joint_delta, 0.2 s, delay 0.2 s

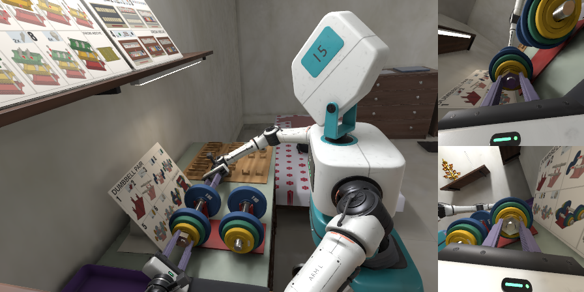R joints 73 42 -97 62 6 70 -82, 545 -89 100, 0 100 1, 84 1 -54, 44. L joints 59 50 -68 60 -17 78 -149, 544 189 100, 6 -100 -7, -68 1 -73, 45. Torso joints 267. Base. Camera 220 764 695, 26 -88 -40, -97 -24 -10

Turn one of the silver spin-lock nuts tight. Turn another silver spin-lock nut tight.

R503499499495494507503513 L516490493479485523508512 B500500500
